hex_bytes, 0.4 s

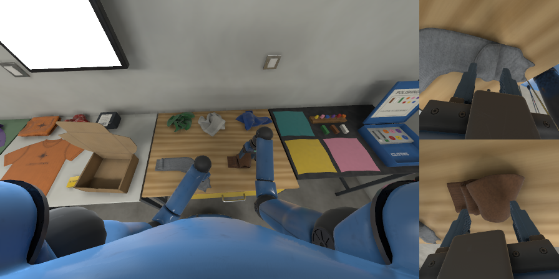R 225 761 393, -17 98 -1, 98 17 6, 68. L -53 782 277, -10 99 12, 62 16 -77, 41. Base. Head 0 56. Camera 1642, 0 83 56, 100 0 0

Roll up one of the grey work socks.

80080080080080080045F7E49F68CB65680E7FCAB5800800800800800
